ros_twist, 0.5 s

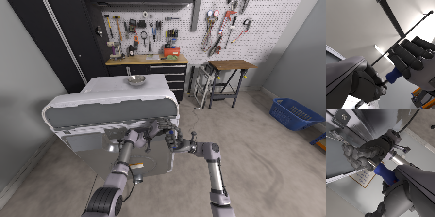R 567 -27 964, 3 46 89, 0 89 -46, 18, tips 22 6 124, 21 39 64, 5 39 67, -11 36 62, -27 36 56. L 646 -53 903, 18 -98 -3, 0 3 -100, 0, tips 14 -45 124, 21 -51 126, 5 -45 123, -11 -50 122, -30 -54 109. Base. Head 0 40. Camera 244 -1 1385, 76 0 -64, 0 -100 0

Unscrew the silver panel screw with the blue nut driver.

right_twist: {linear: {x: 0.018, y: -0.112, z: 0.001}, angular: {x: 1.58, y: 0.24, z: -0.02}}
right_gripper: {position: 0.023}
right_thumb: {thumb_x: 0.000, thumb_y: 0.000, thumb_z: 0.000}
right_index: {index_x: 0.002, index_y: 0.009, index_z: 0.017}
right_middle: {middle_x: 0.000, middle_y: -0.003, middle_z: -0.010}
right_ring: {ring_x: 0.000, ring_y: 0.000, ring_z: -0.003}
right_little: {little_x: 0.001, little_y: 0.000, little_z: -0.006}
left_twist: {linear: {x: 0.000, y: 0.000, z: 0.000}, angular: {x: 0.00, y: 0.00, z: 0.00}}
left_gripper: {position: 0.000}
left_thumb: {thumb_x: 0.000, thumb_y: 0.000, thumb_z: 0.000}
left_index: {index_x: 0.000, index_y: 0.002, index_z: -0.001}
left_middle: {middle_x: 0.000, middle_y: 0.000, middle_z: 0.000}
left_ring: {ring_x: 0.000, ring_y: 0.000, ring_z: 0.000}
left_little: {little_x: 0.000, little_y: 0.000, little_z: 0.000}
cmd_vel: {linear: {x: 0.000, y: 0.000}, angular: {z: 0.000}}
head: {pan: 0.00, tilt: 0.00}
